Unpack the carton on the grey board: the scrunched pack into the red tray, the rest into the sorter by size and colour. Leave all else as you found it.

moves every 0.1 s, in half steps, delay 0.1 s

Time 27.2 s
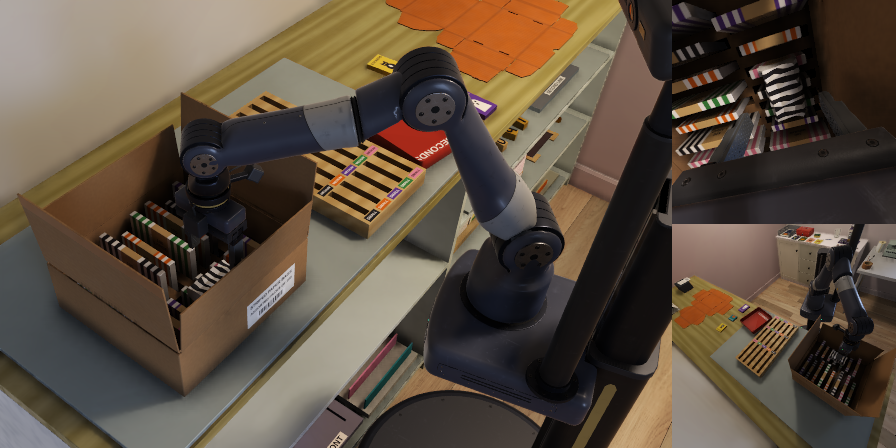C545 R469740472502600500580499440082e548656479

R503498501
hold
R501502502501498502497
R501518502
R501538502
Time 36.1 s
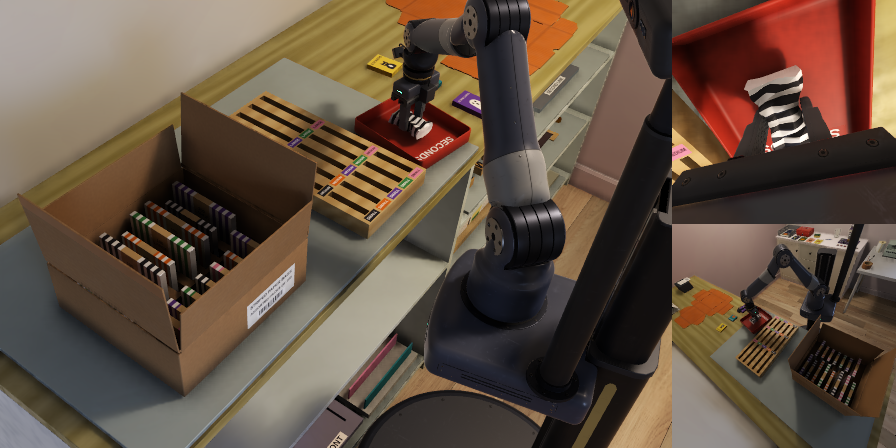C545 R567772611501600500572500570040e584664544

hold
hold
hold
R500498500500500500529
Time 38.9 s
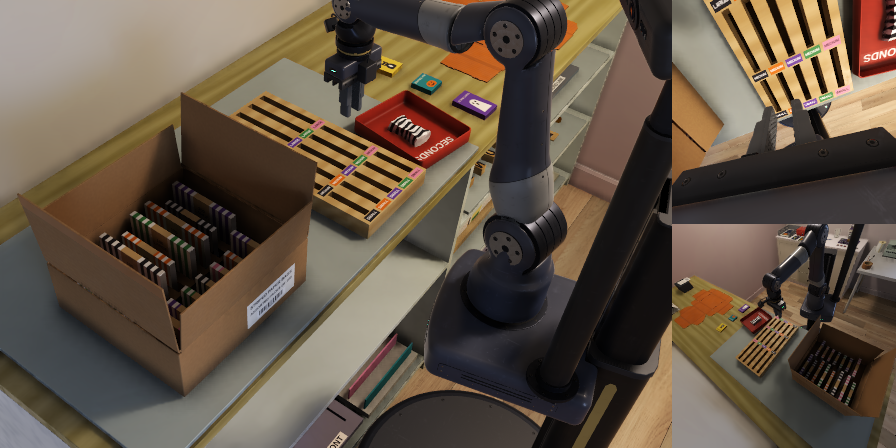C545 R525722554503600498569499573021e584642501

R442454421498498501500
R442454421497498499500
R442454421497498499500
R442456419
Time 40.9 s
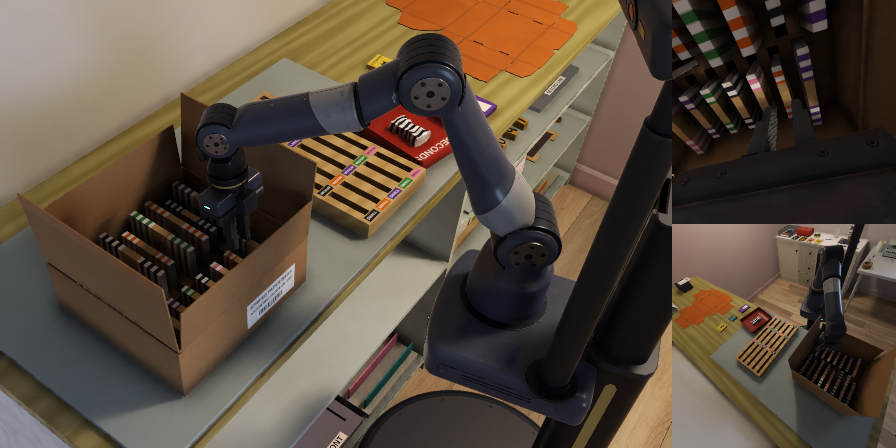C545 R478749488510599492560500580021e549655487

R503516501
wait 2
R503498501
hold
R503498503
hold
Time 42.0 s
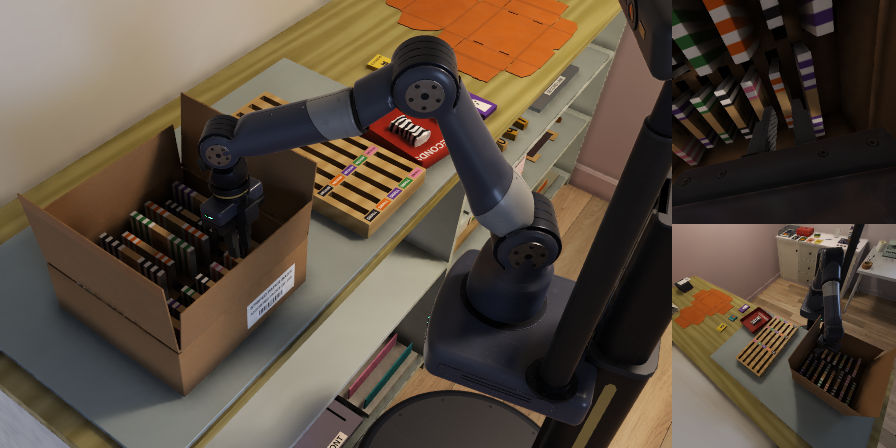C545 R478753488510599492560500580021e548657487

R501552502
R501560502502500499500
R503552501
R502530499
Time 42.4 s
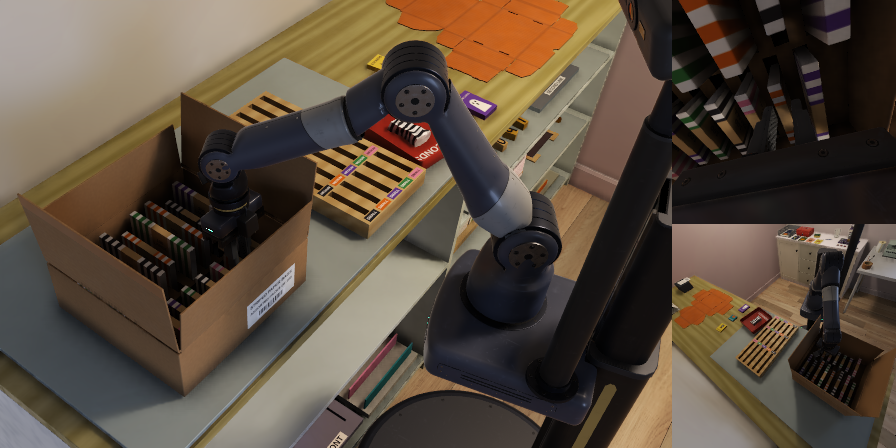C545 R478762488510599493560500580021e544660487

hold
hold
R503498501500500500489
hold
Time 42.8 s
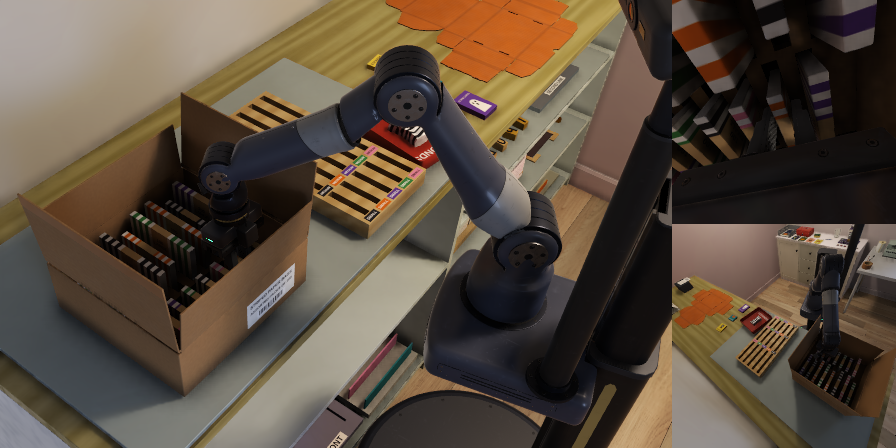C545 R478766488510599493560499580021e542661487

hold
hold
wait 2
R503472501
R503440501
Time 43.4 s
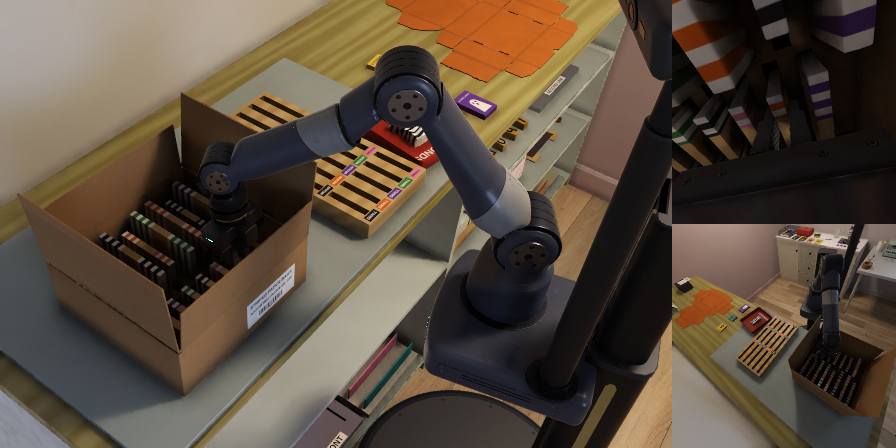C545 R478766488510599493560499580014e542661487

R503412501
R503396501
R503388501
R503388501
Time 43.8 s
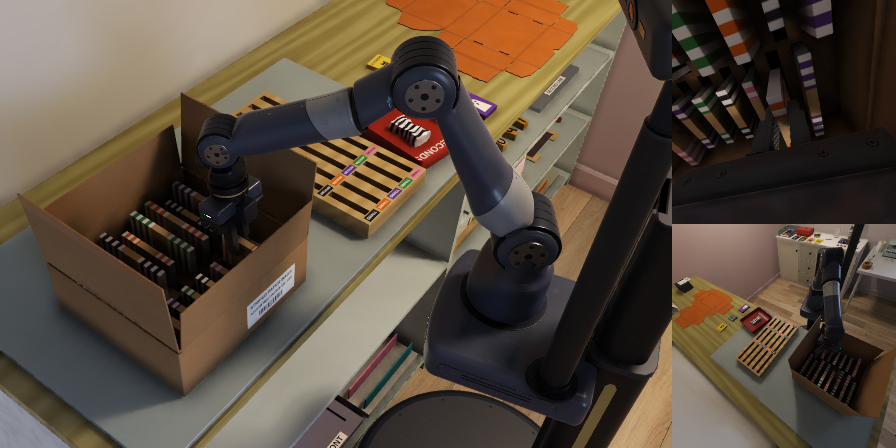C545 R478749488510599493560499580014e548656487

R507390508
R512388517501500502500
R520392527501500504500
R524396532
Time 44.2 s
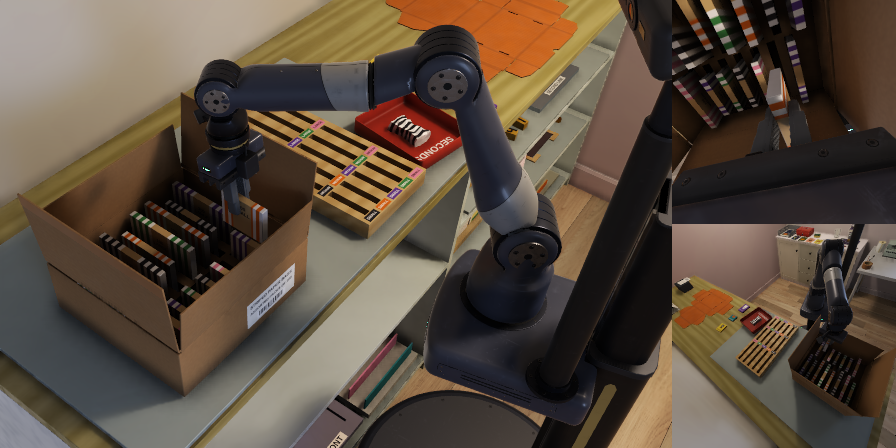C545 R479725490509599493560500580014e556651487

R526396537503500501500
R529400541503500503500
R538406548
R549422555503500501500
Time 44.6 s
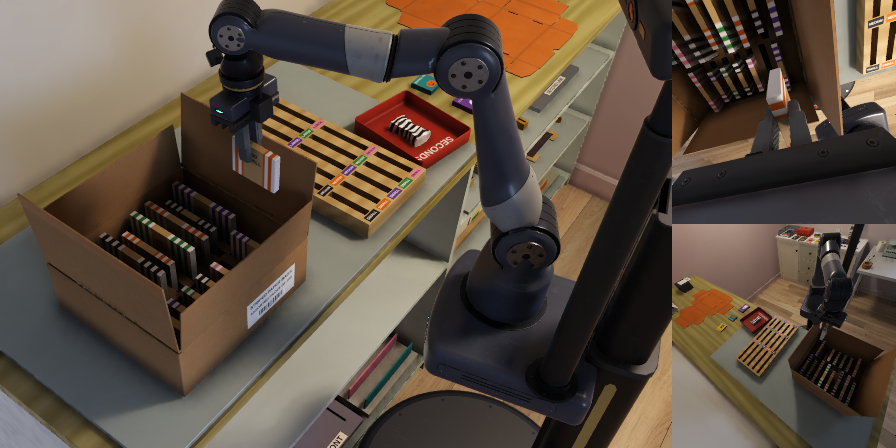C545 R484702497507600495560500580014e563647489

R563452565503500501500
R573486570501500502500
R573524570501500502500
R570552566503500501500
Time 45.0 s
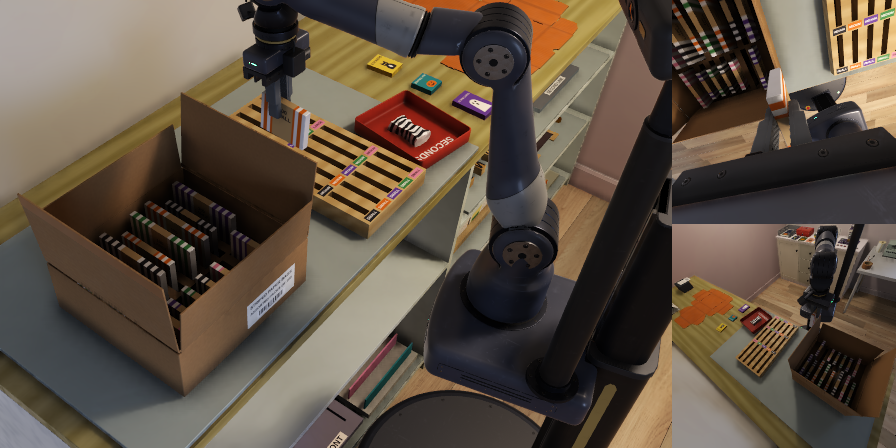C545 R497691511505600496560500580014e574644491

R562570561503500501500
R555576555503500501500
R552580552503500503500
R551582550503500503500
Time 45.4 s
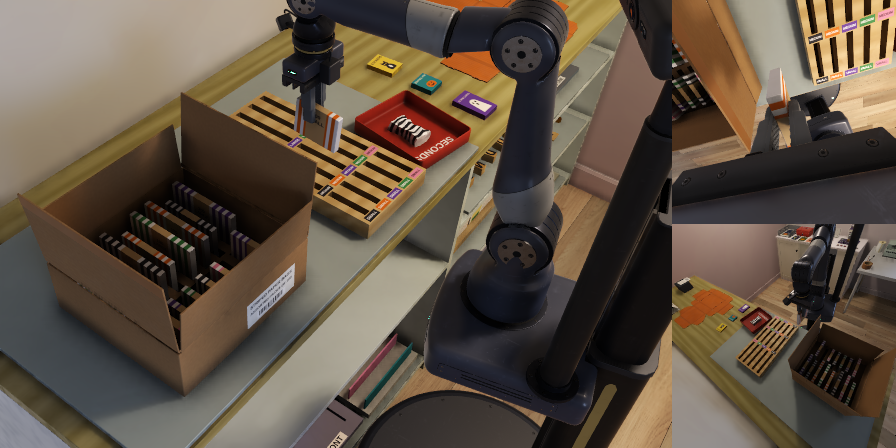C545 R510706524504600497560500580014e584641491

R551582550503500503500
R552586552
R550584550503500503500
R550584550
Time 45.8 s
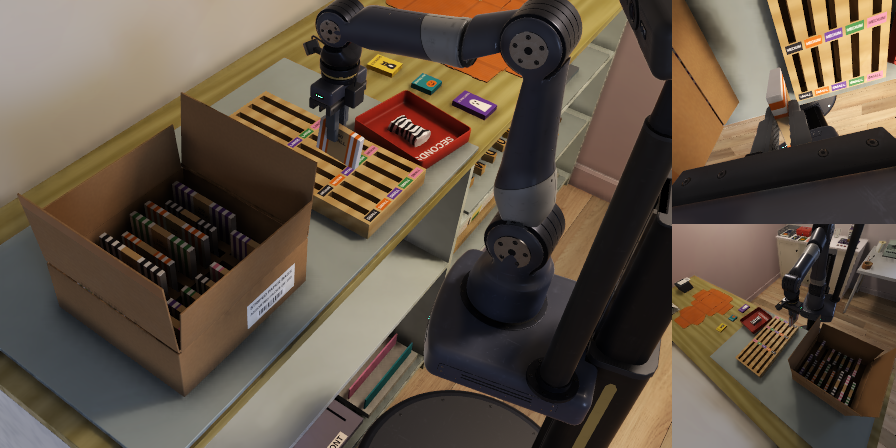C545 R521724536502600498560500580014e587641493

R549584548503500501500
R546582545503500501500
R534570535503500501500
R520552521
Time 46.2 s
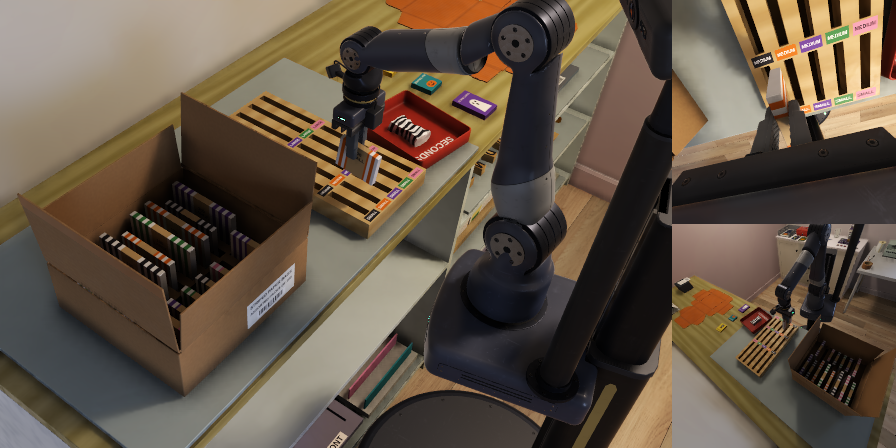C545 R531743546500600500560500580014e585642498

R509528507
hold
hold
hold
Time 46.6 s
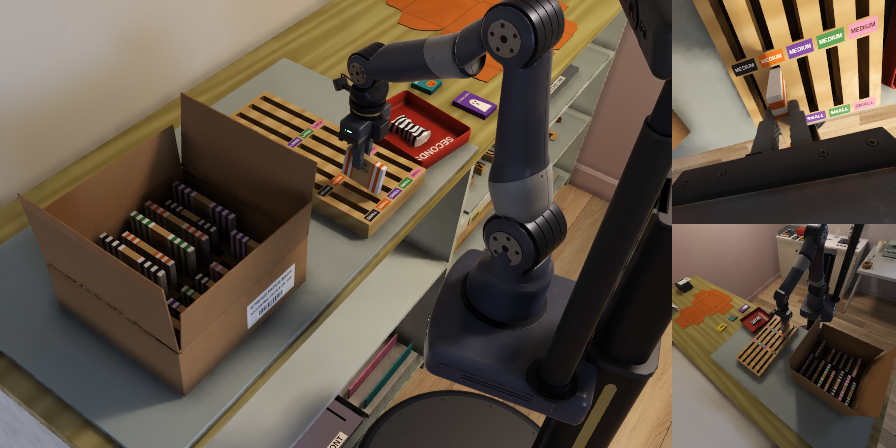C545 R534751549500600501560499580014e583643501

hold
hold
R500500500
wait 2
R500498500
hold
R501504497501500502500
R502514495
R501520497501498502500
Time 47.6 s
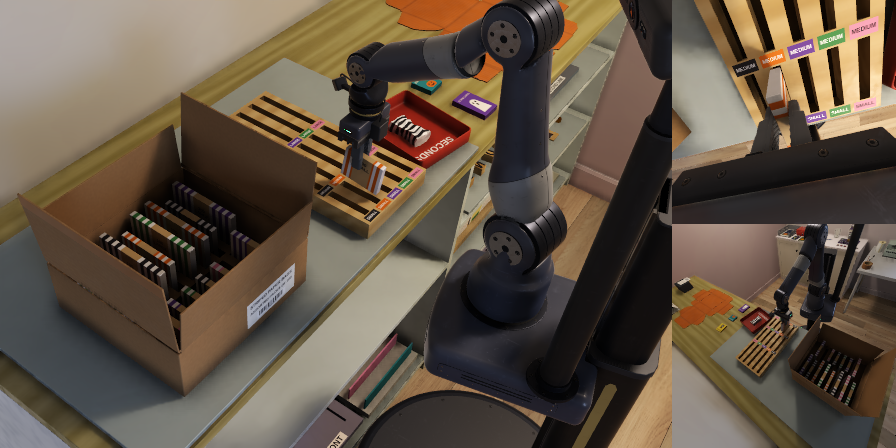C545 R534751549500600501560500580014e583643501

R501520497
R504516499500500500500
R507512495
R505514496496500495500
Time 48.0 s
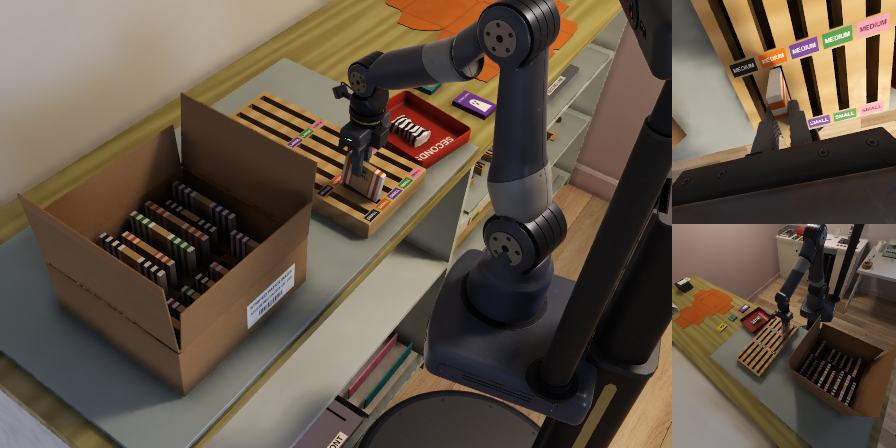C545 R534755548499600501559500581014e582643502

R500518500491500486500
R497526503488500485500
R497532503492500488500
R499532503495500493500
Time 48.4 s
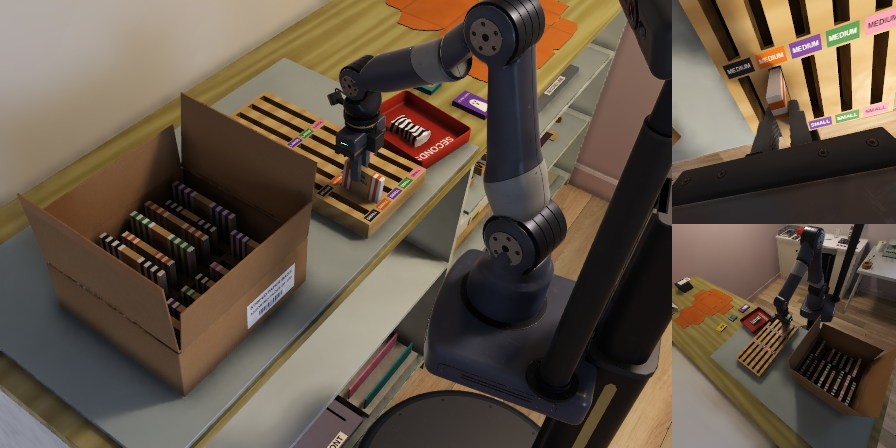C545 R534759548506600496559500581014e577646507

R499528503
R501518502
hold
hold
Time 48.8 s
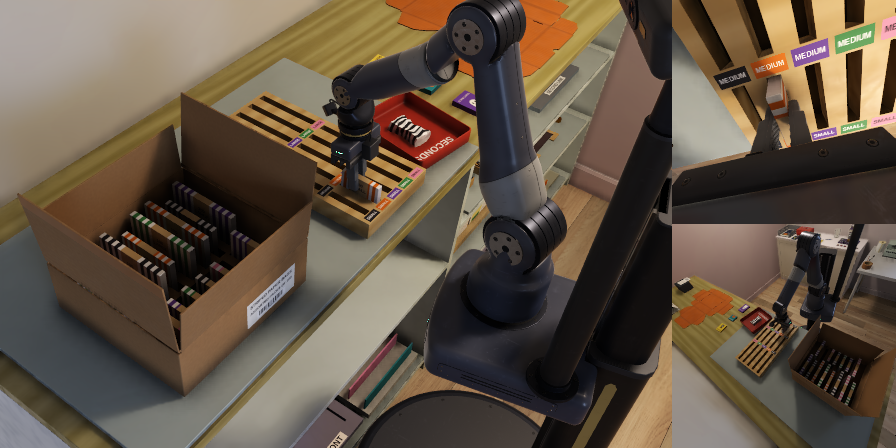C545 R533765549509599494559499581014e572648511

hold
R500500500500500500511
hold
hold
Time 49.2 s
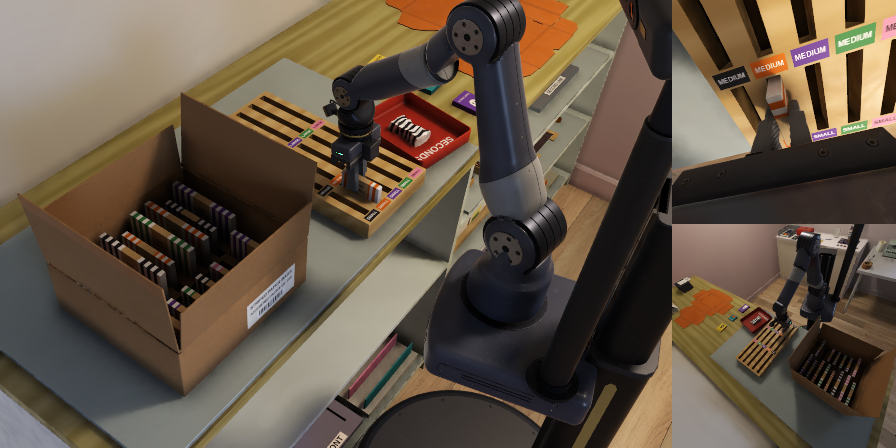C545 R533766549509599494559499581017e572648511

hold
R502486499
R502462499
R496436495
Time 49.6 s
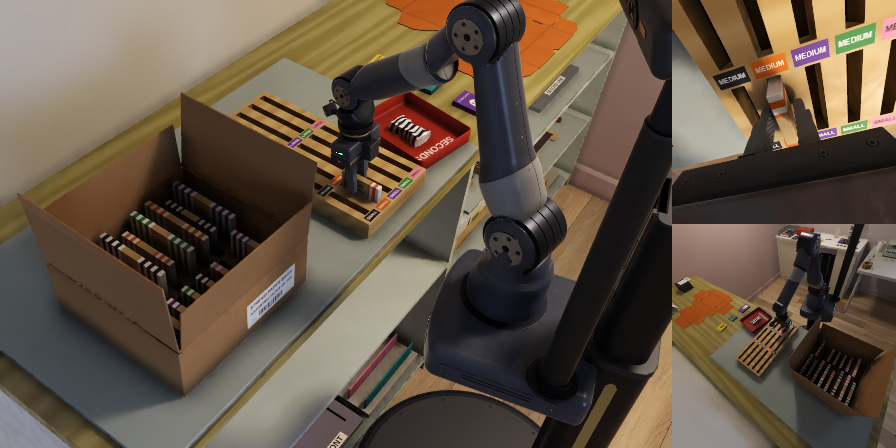C545 R533765549509599494559499581025e572648511

R488416485
R475408473500500500508
R463414460
R456424452499500498500
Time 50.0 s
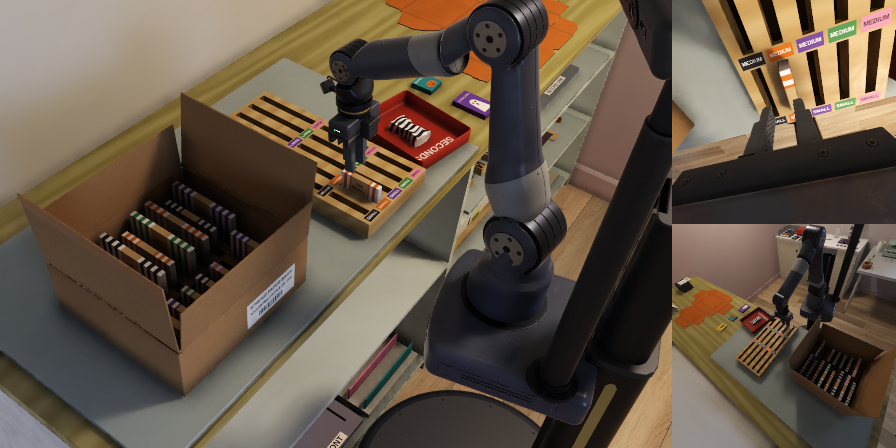C545 R530748546509599494559499581026e579644503

R452424449
R452422449
R454424448500500500500
R452422449
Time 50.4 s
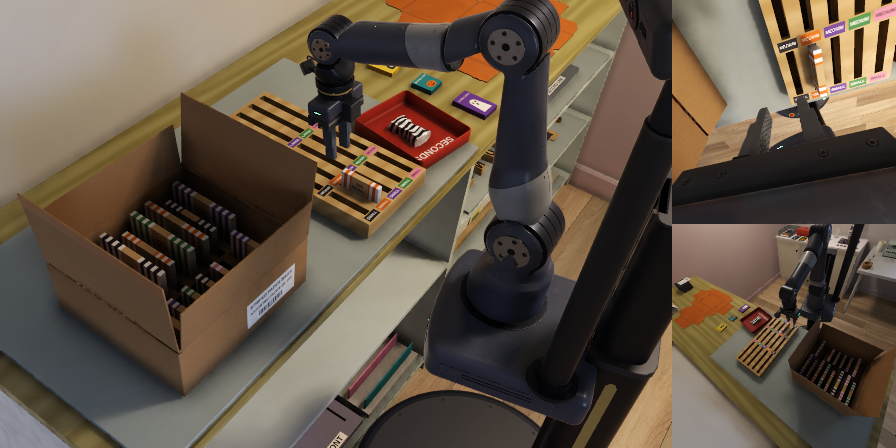C545 R520731535510599494559499581033e581642496

R452424449499502498500
R452424447
R449428446500500500500
R446436443502500499500
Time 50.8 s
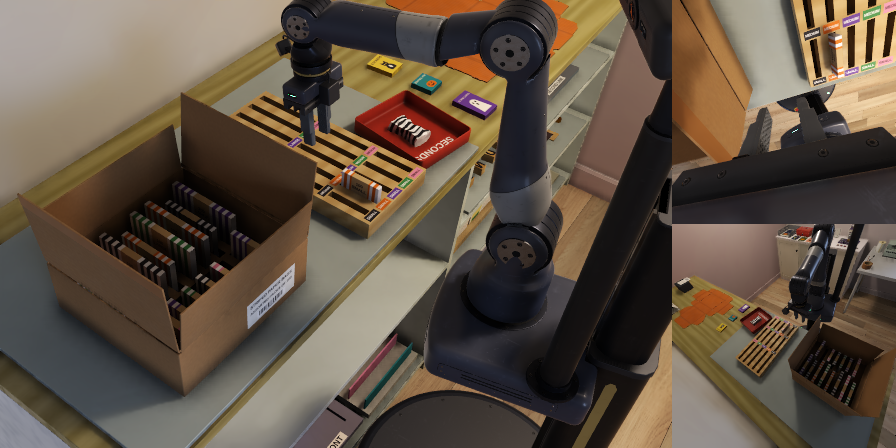C545 R509713523511599495560498580033e579642493

R442446438
R438468433
R437496429499500498500
R441530436
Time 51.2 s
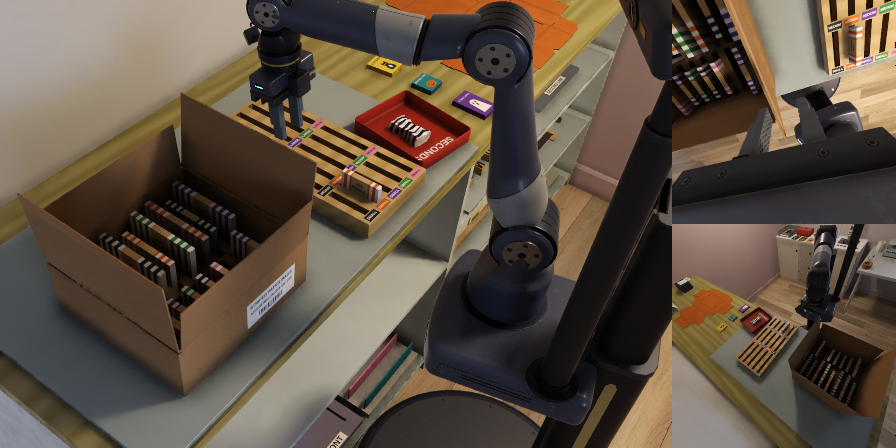C545 R496702509511599496560496580033e572644491

R449562446502500499500
R463582460
R472594469500500500500
R479598478
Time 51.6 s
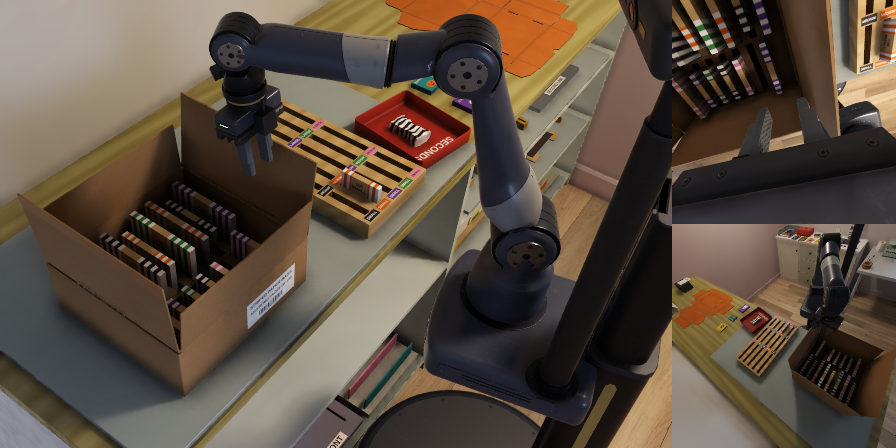C545 R485714497513599497560494580033e561649488

R486602484500500500500
R494602494
R501602502
R506590506
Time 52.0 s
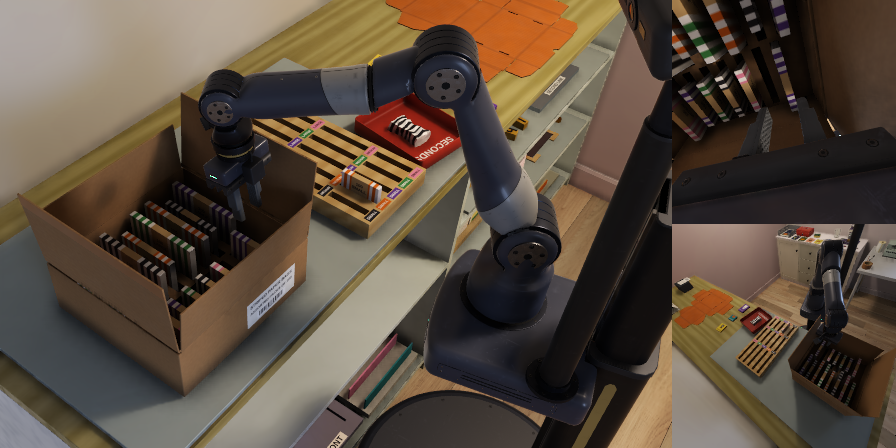C545 R481736493514599497560494580033e554653488

R507566508
R506540506
R503516503
hold
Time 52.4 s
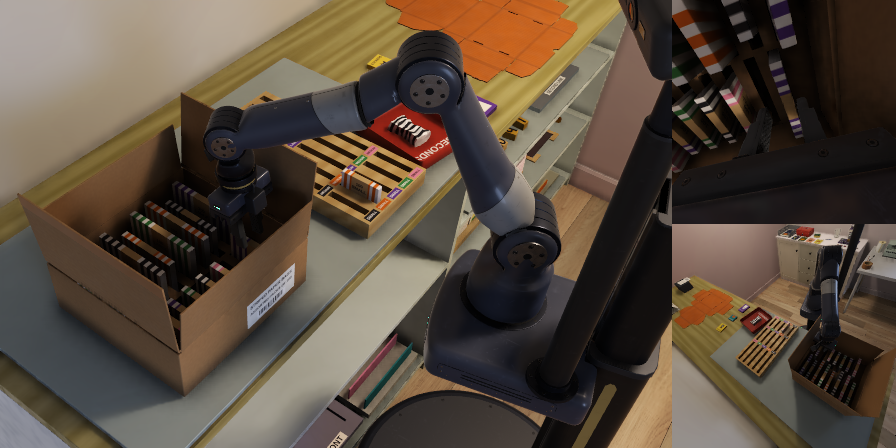C545 R482752494514599497560494580033e549656488

hold
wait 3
R504498501
hold
hold
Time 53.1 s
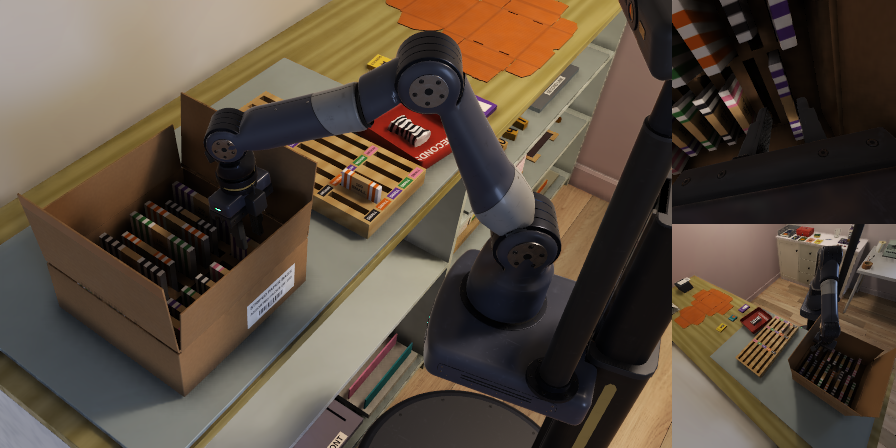C545 R482752494513599497560494580033e549655488

hold
R503524503
R504550505502500499500
R506560504
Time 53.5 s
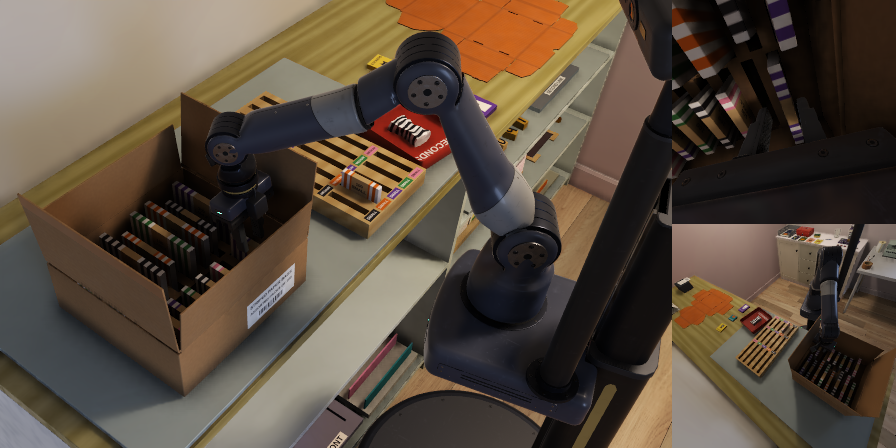C545 R482755495513599497560494580033e549656489

R506552504
R505530502
R503508501
hold
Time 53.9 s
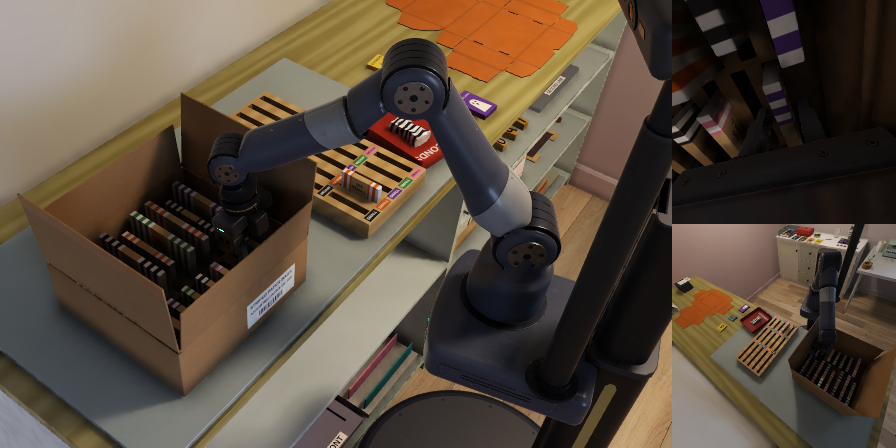C545 R483765495514599498560493580033e544659489

R503498501500500500477
hold
hold
hold
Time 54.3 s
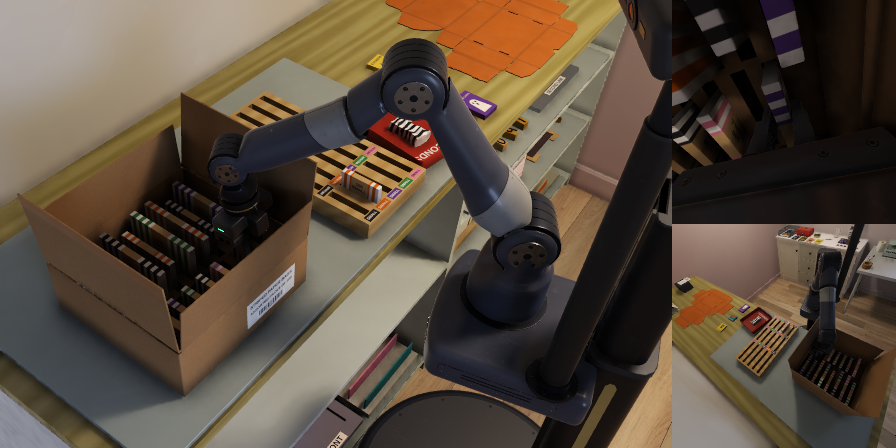C545 R483765495514599498560493580015e544659489

hold
hold
R503498501500500500496
R503498501500500500505
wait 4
R500472500
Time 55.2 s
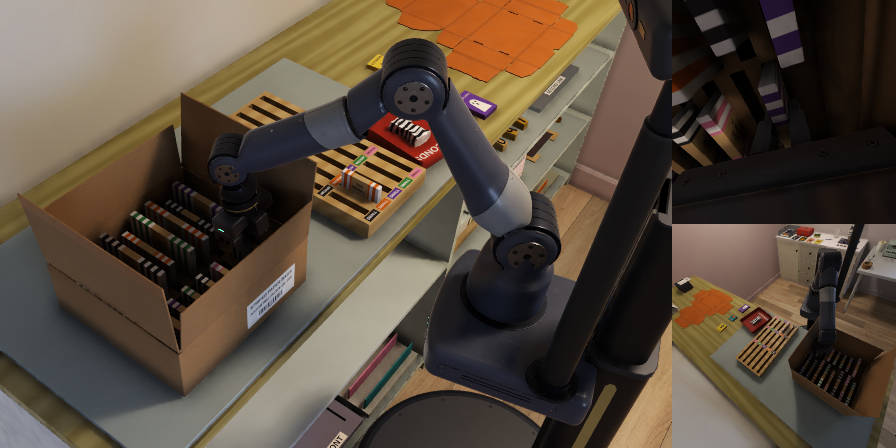C545 R483765495514599498560493580014e544659489

R499444498
R499414496498500501500
R498398494496500501500
R499390496495500504500
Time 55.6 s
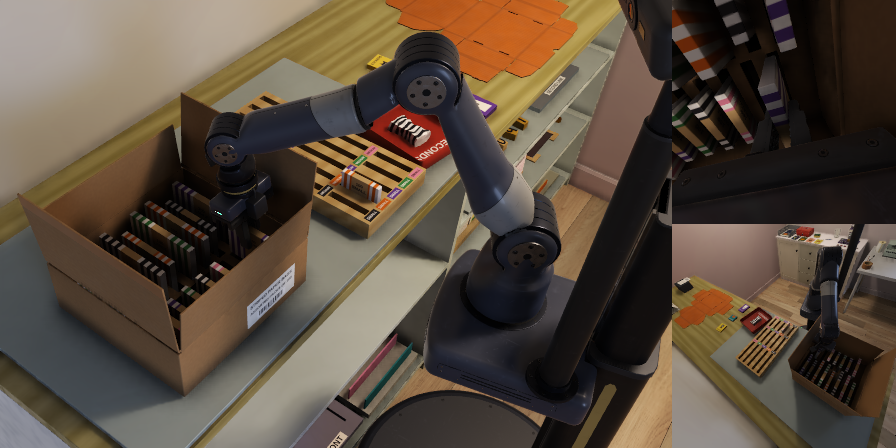C545 R482751494513599497560494580014e548656489

R501390497495500504500
R503390501496500506500
R505392507498500505500
R509392514499500504500
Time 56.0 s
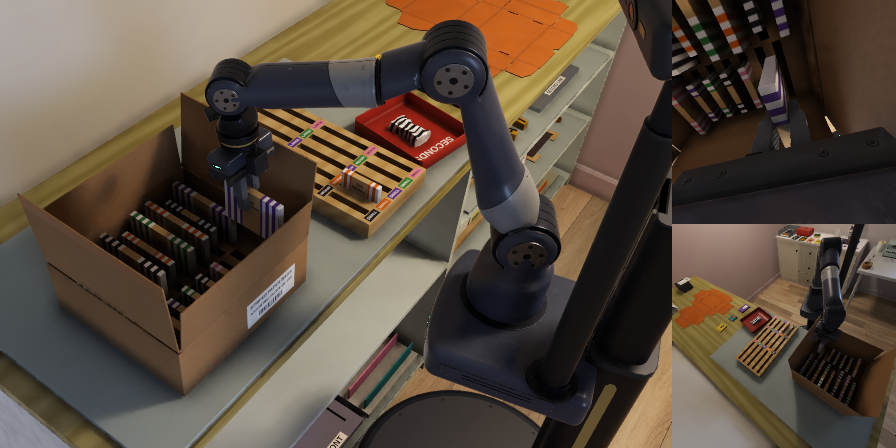C545 R482727494509599494560499580014e557651488

R511392519501500504500
R515394524503500503500
R517396530503500503500
R521404541503500503500
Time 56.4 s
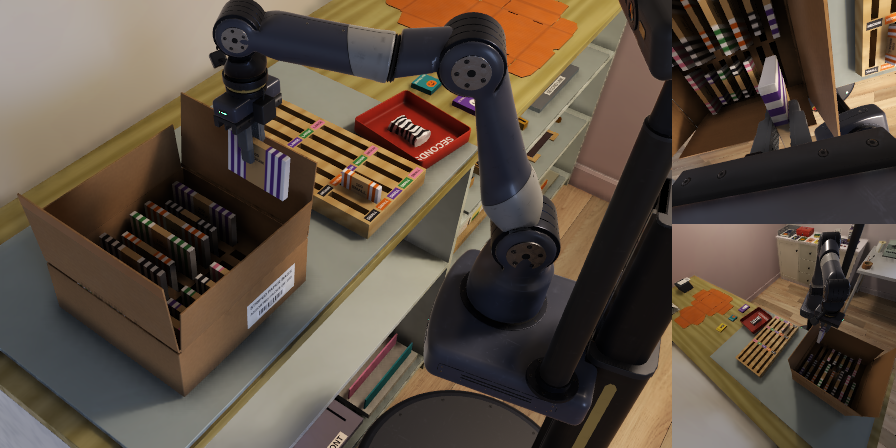C545 R484703499507600496560500580014e563647489

R526418556503500503500
R532448578
R537484593
R537516599
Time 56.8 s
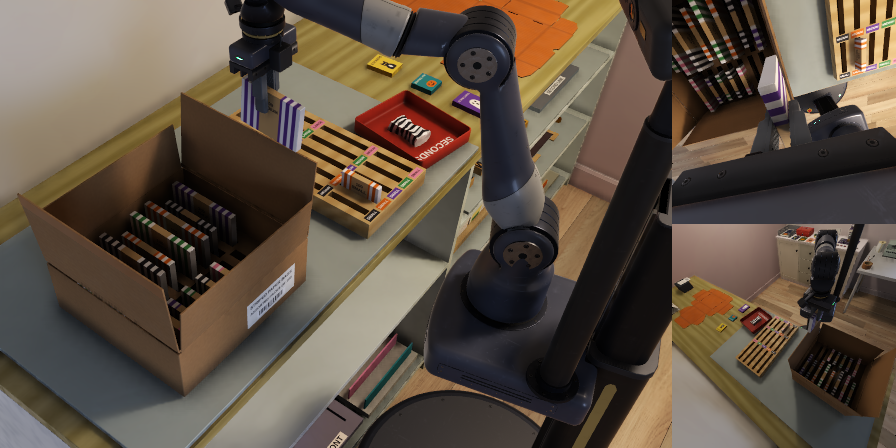C545 R490689512505600497560500580014e567646492

R538538595501500502500
R536556589
R534562584503500501500
R530566579
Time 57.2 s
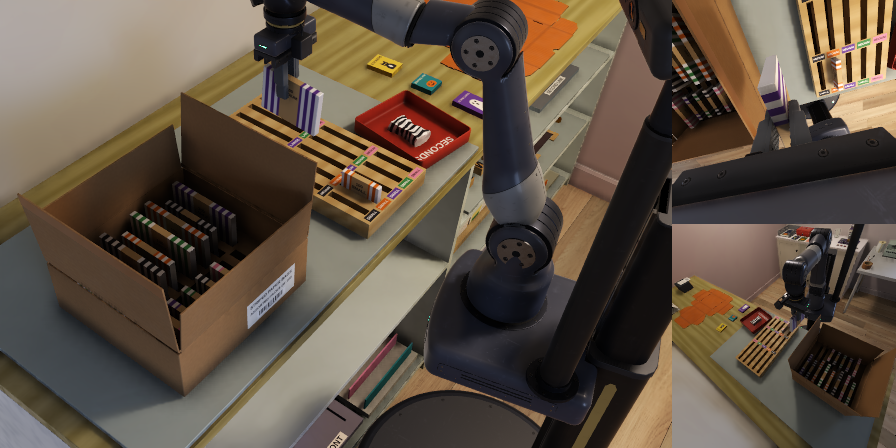C545 R497699533504600497560500580014e571646498

R529568577
R529570577
R531570576501500502500
R532570578
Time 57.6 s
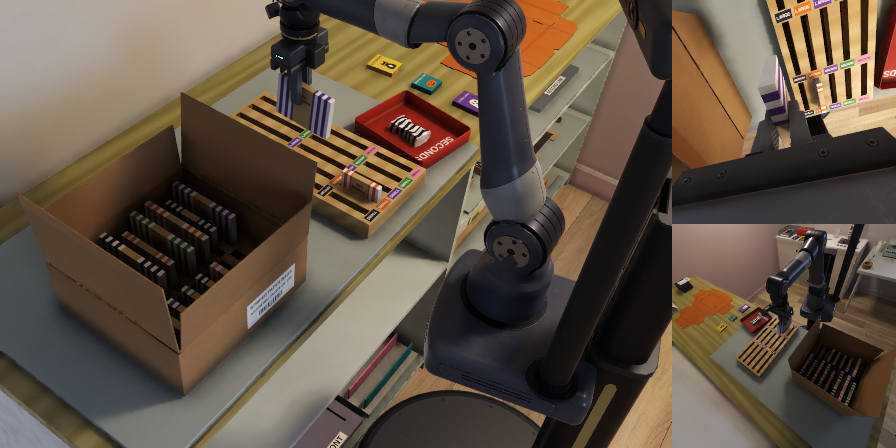C545 R503714550504600497560500580014e571647503

R532568578503500501500
R529570577503500501500
R530570572
R526580563
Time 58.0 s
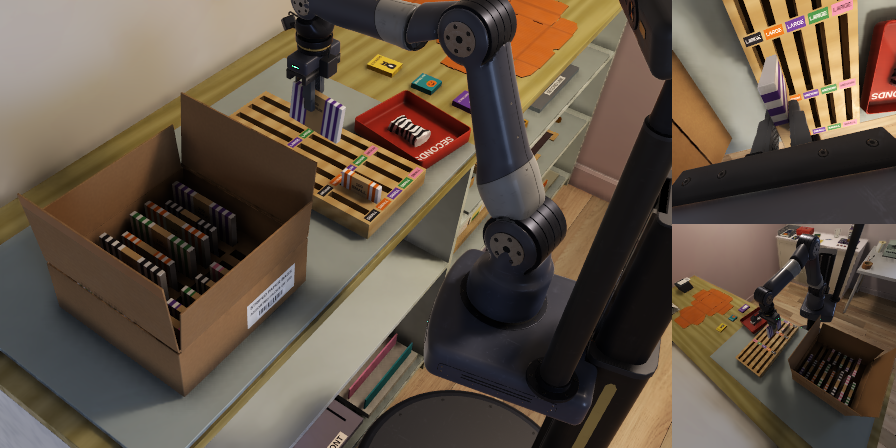C545 R510730567503600498560500580014e569650512

R521584548
R514574527
R508556512
R505528502
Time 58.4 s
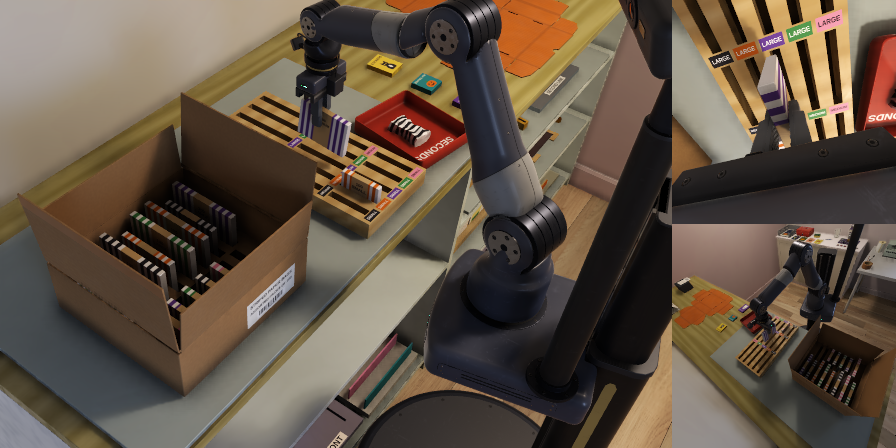C545 R513747576503600498560500580014e566655520

hold
hold
hold
hold
R499498498
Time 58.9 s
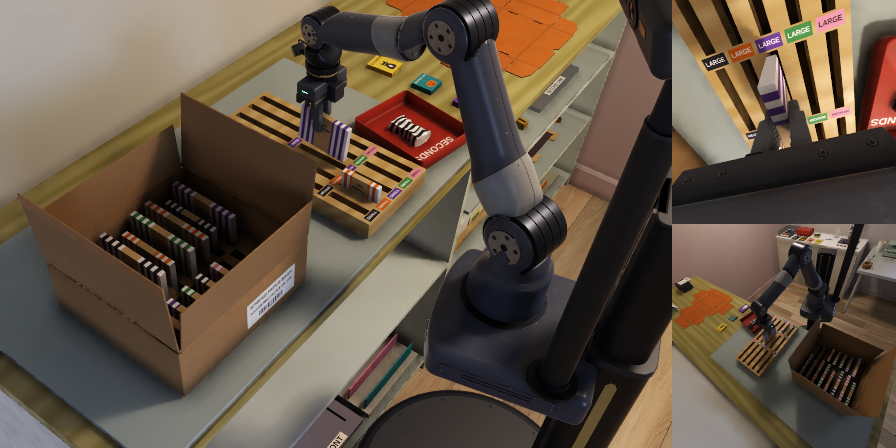C545 R514749576503600498560500580014e565656522

hold
hold
hold
R502508499501500502500
R501518502501498502500
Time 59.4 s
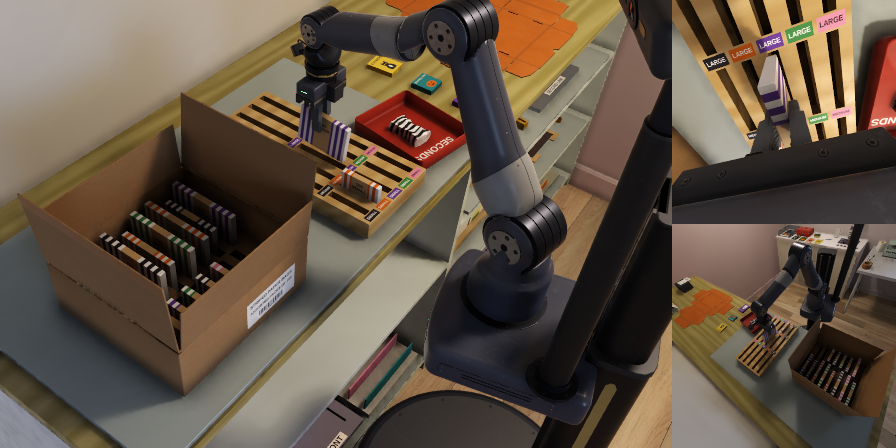C545 R513749576502600498560500580014e565656521

R501520502
R502518499
R507514495
R509512495499500498500
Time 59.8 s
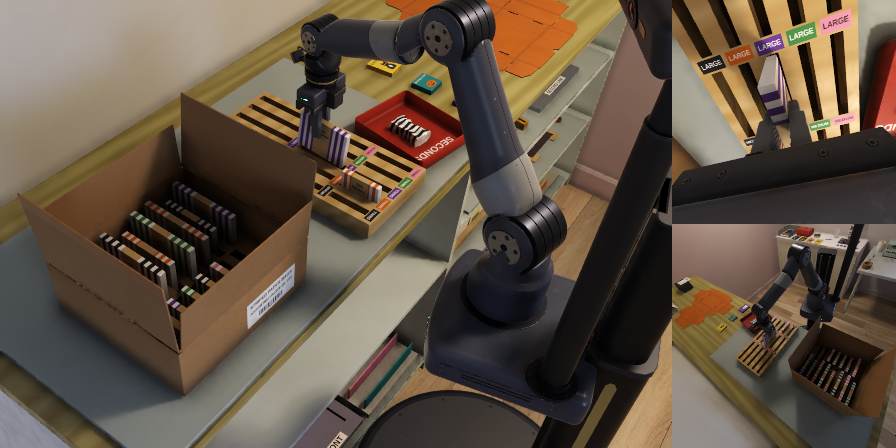C545 R513754576502600498559500581014e564657523

R504514499495500493500
R500520500492500488500
R498528501492500490500
R500534500495500493500
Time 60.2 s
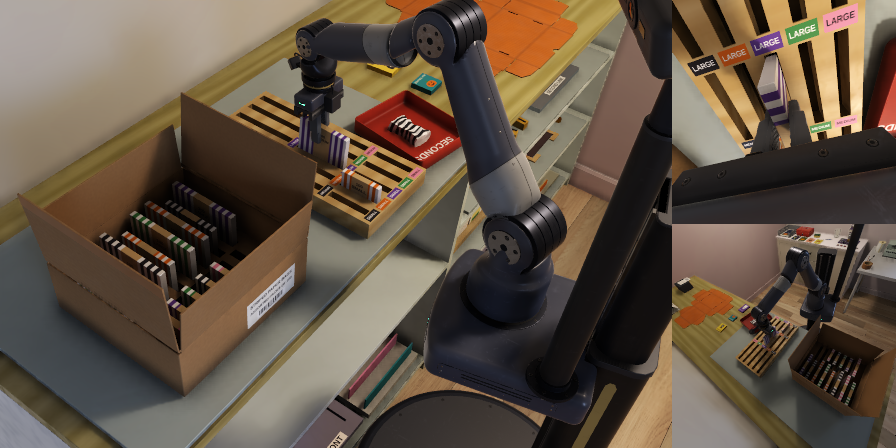C545 R513758577507600495559500581014e561659525

R500530500
R500524500
R502512499
hold
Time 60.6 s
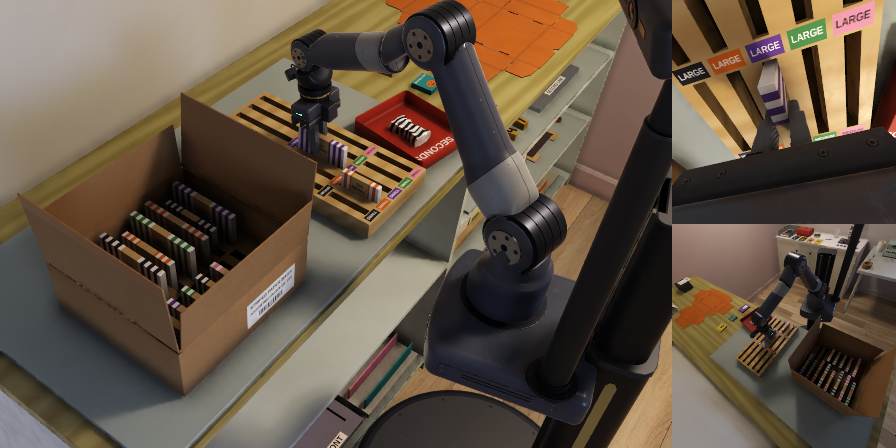C545 R513764577509599494559500581014e558663528

hold
R502500499500500500511
hold
hold
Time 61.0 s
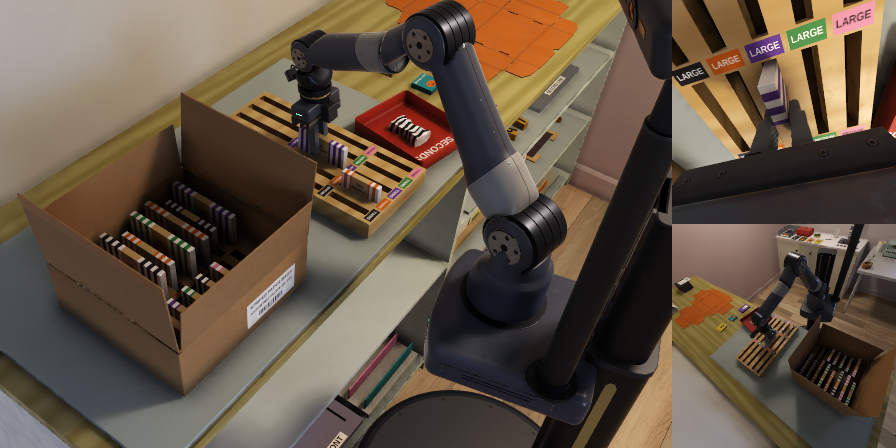C545 R513764577510599493559500581020e558663528

hold
R500484500
R500458500
R500432494
